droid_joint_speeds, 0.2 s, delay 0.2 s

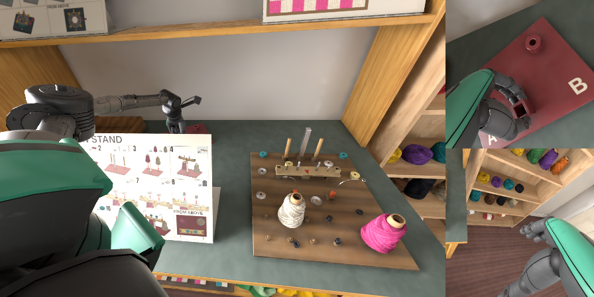R joints 44 90 13 118 97 -102 29, 353 -371 435, 0 0 -100, 100 0 0, 96, tips 15 -12 123, 21 106 124, 4 106 125, -13 107 122, -28 104 102. L joints 100 77 -118 64 84 -56 55, 460 634 38, -13 -26 -96, -46 -84 29, 22, tips 15 -30 124, 23 -67 125, 5 -68 125, -9 -40 58, -21 -40 53. Torso joints 271. Base. Head 41 36. Camera 108 58 515, 55 53 -64, 65 -75 -6

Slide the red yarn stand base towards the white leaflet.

[-0.05, 0.18, -0.05, 0.00, 0.11, 0.16, 0.01, 0.00, 0.000, 0.000, 0.000, 0.000, 0.000, 0.000, 0.000, 0.000, 0.000, 0.000, 0.000, 0.000, 0.000, 0.000, 0.000, 0.06, 0.12, 0.02, 0.37, -0.24, -0.13, 0.33, 0.92, 0.000, 0.000, 0.000, 0.000, 0.007, -0.003, 0.000, 0.000, 0.000, -0.005, -0.004, -0.003, 0.000, 0.000, 0.000, 0.000, 0.001, 0.002, 0.00, 0.00, 0.00]
